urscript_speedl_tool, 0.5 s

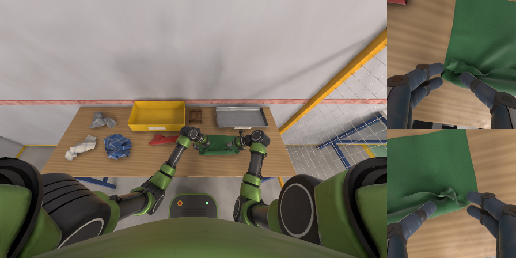R 279 813 358, 2 98 18, 99 0 -14, 44, tips 0 -31 146, 12 30 147, -12 30 147. L 52 820 363, 3 100 3, 99 -3 14, 24, tips 0 21 145, 12 -20 147, -12 -20 146. Base. Head 0 58. Camera 881, 0 85 53, 100 0 0

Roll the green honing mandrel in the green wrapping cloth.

speedl(in_tool([-0.020, -0.042, -0.015, 0.04, 0.28, -0.11]), a=5) # right
rq_move(136) # right
set_thumb([0.000, -0.002, 0.000]) # right
set_index([0.000, 0.003, 0.000]) # right
set_middle([0.000, 0.003, 0.000]) # right
speedl(in_tool([0.020, -0.033, -0.032, -0.18, 0.09, 0.01]), a=5) # left
rq_move(206) # left
set_thumb([0.000, 0.000, 0.000]) # left
set_index([0.000, 0.000, 0.000]) # left
set_middle([0.000, 0.000, 0.000]) # left
set_base([0.000, 0.000, 0.000])
set_head([0.00, 0.00])
